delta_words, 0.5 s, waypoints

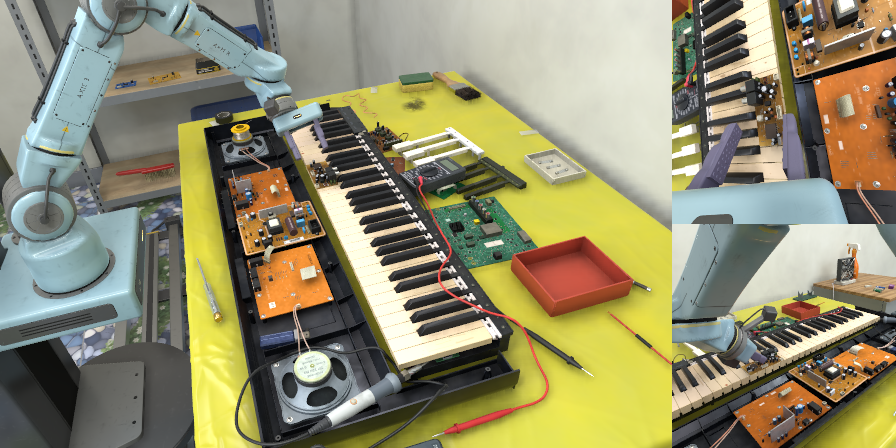R -124 531 967, 33 71 -63, -94 19 -27, 50. Base. Camera 1403, -5 60 80, 100 9 0

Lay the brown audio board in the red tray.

R right 11 down 42 near 5 tipaway 0
